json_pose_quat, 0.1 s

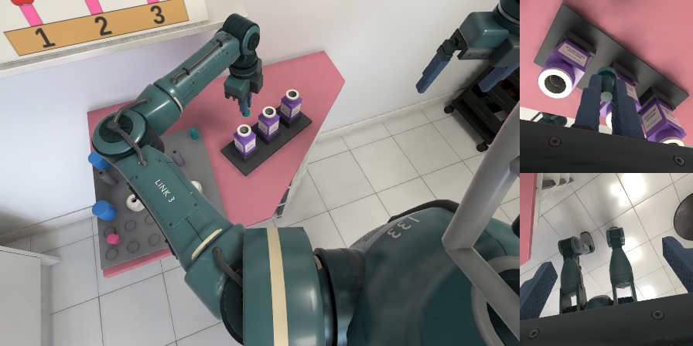R 392 -140 357, 0 0 -100, 0 -100 0, 110. L 525 251 157, -1 0 -100, 89 -46 0, 12. Base. Camera 54 235 705, 44 -2 -90, -4 -100 1
{"right": {"position": [0.392, -0.140, 0.357], "rotation": [0.000, 1.000, 0.000, 0.000], "gripper": 0.110}, "left": {"position": [0.525, 0.251, 0.157], "rotation": [0.000, -0.854, -0.520, 0.003], "gripper": 0.012}, "base": [0.000, 0.000, 0.000]}

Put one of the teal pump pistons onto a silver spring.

{"left": {"position": [0.545, 0.207, 0.179], "rotation": [-0.003, -0.855, -0.519, -0.001], "gripper": 0.008}}
